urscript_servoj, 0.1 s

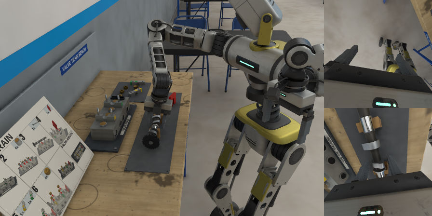R joints 105 48 -125 121 -103 67 20, 389 -214 48, 13 -9 -99, -81 57 -16, 51. L joints 14 112 16 131 -54 97 -136, 257 311 292, 0 0 -100, 0 -100 0, 110. Torso joints 438. Base. Camera 833 748 745, -38 -77 -50, -89 46 -4
servoj([1.8317, 0.8358, -2.1902, 2.1049, -1.7985, 1.1660, 0.3406]) # right
rq_move(138) # right
servoj([0.2433, 1.9479, 0.2736, 2.2927, -0.9438, 1.6916, -2.3741]) # left
rq_move(0) # left
set_torso([0.438])
set_base([0.000, 0.000, 0.0000])

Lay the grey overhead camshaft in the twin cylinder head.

servoj([1.8322, 0.8369, -2.1902, 2.1059, -1.7991, 1.1653, 0.3364]) # right
set_base([0.000, 0.000, 0.0002])
